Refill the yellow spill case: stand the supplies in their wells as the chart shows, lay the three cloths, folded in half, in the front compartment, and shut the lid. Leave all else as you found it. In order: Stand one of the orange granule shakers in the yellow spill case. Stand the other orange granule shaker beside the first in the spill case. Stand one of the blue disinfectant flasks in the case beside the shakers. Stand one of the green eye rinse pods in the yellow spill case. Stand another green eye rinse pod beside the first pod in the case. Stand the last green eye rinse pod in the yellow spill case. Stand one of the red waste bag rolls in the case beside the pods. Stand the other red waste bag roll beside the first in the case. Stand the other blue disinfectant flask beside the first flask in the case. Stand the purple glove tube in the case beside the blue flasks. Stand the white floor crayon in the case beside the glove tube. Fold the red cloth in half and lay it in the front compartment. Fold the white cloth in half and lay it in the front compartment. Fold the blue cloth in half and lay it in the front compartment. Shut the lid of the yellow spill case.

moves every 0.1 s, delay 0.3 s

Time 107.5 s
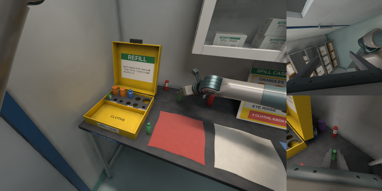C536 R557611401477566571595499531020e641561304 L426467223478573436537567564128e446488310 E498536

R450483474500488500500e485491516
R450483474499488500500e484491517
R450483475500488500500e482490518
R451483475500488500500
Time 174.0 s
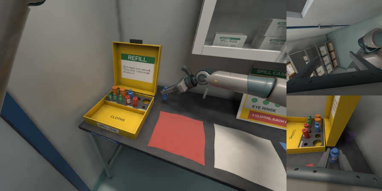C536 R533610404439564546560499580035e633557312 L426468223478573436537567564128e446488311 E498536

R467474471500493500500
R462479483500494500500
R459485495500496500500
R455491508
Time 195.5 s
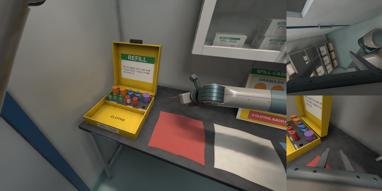C536 R553610388479564574596501527041e644560300 L426467223478573436537567564128e446489311 E498536

R559504502499517499500
R557506509499516499500
R554507516499515499500
R552508522499515499500
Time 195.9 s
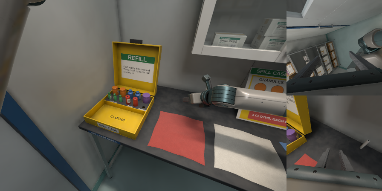C536 R572611387494565575600501508041e649560292 L426467223478573436537567564128e445489311 E498536

R550509526499514500500e500501500
R548509528499513500500
R545509531499512500500
R540507535500510500500
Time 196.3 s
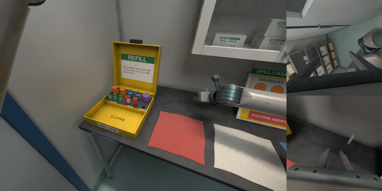C536 R587614391505566575600500493041e651561290 L426467223478573436537567564128e445489311 E498536

R533505539500507499500
R525504540500505499500
R518503538
R512502534e486501520
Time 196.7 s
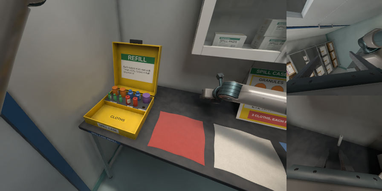C536 R603617402515567572598500479041e649562292 L426468223478573436537567564128e445489311 E498536

R509501529e487499518
R506501523
R505500517
R502500510
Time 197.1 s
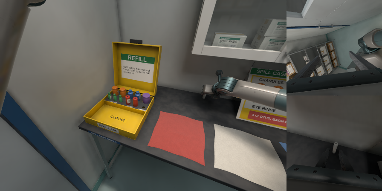C536 R609619414518568571597500476041e645563298 L426468223478573436537567564128e445489311 E498536

hold
hold
hold
hold
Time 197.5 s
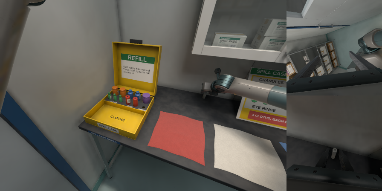C536 R611620420518567572597499476041e644563300 L426468223478573436537567564128e445489311 E498536

R500499499500500500496
hold
R500498499500500500496
R499498499
R499498499500500500496
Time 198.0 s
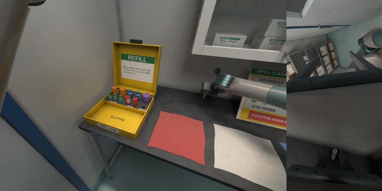C536 R611620420518567572597500476036e644563300 L426468223478573436537567564128e445489311 E498536

hold
R499498499500500500496
hold
R499498499500500500496
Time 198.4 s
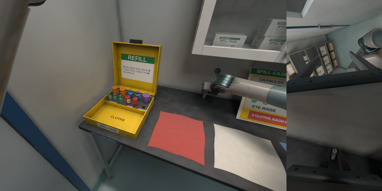C536 R611620420518567572597500476028e644563300 L426468223478573436537567564128e445489311 E498536

hold
R499499499500500500496
hold
R499499499501500500496
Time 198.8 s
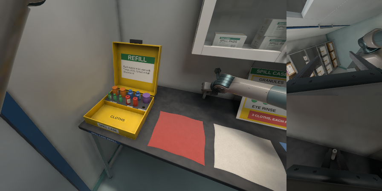C536 R611619420518568571597500476020e644563300 L426468223478573436537567564128e445489311 E498536

hold
hold
R499499499500500500500
hold
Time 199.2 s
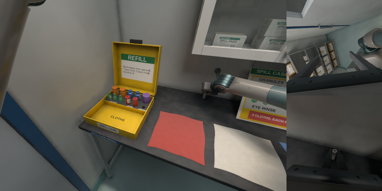C536 R611619420518567572597500476016e644563300 L426468223478573436537567564128e445489311 E498536

hold
R498496497
R496492494500499500500
R494487490500498500500
R490484486500496500500
R484484481499494500500
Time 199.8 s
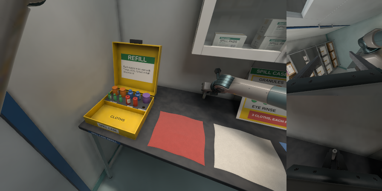C536 R611619420518567572597500476016e644563300 L426468223478573436537567564128e445489311 E498536

R477486477499492500500
R468488471499489500500
R461491467500487500500
R456493463500486500500e510497487
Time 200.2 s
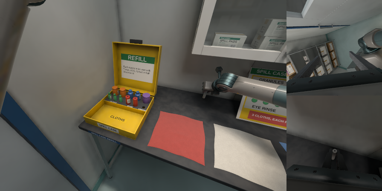C536 R607615415514568572598500481016e646561297 L426468223478573436537567564128e445489311 E498536

R455494461500485500500e509497487
R454494461500484500500e508497488
R454494461500484501500e505497489
R453494462500484501500e505498492
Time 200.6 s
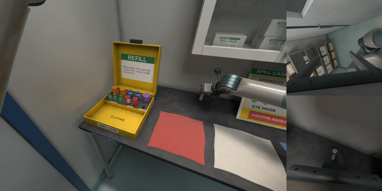C536 R596613406505568574600500493016e649560293 L426468223478573436537567564128e445489311 E498536

R451493464499484500500e503498496
R449491469499483500500e499497502
R446489474500482500500e495495507
R444487479500481500500e491493513
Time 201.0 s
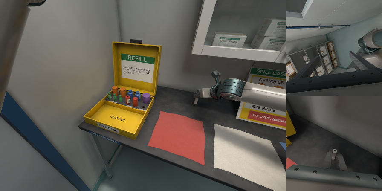C536 R580611393491567573599500512016e651559289 L426468223478573436537567564128e445489311 E498536

R442486481500481500500e491493515
R442485483500481500500e487493519
R442484484500481501500e487492519
R441485484500481501500e485491521
